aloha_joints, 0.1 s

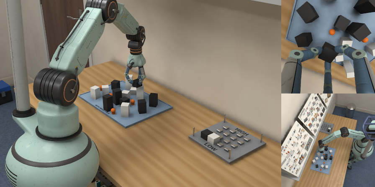R joints -27 48 76 -3 52 -64, 539 279 132, 0 0 -100, -5 100 0, 36, tips 0 -24 145, 24 12 146, -24 13 146. Torso joints 315. Base. Camera -468 -1102 897, 54 72 -44, 79 -61 -3
[-0.473, 0.834, 1.324, -0.044, 0.909, -1.118, 0.25, 0.000, -0.024, 0.145, 0.024, 0.012, 0.146, -0.024, 0.013, 0.146, 0.315, 0.000, 0.000, 0.000]

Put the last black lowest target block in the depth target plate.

[-0.392, 0.789, 1.419, -0.038, 0.865, -1.192, 0.15, 0.000, -0.010, 0.140, 0.004, 0.002, 0.136, -0.004, 0.002, 0.136, 0.315, 0.000, 0.000, 0.000]
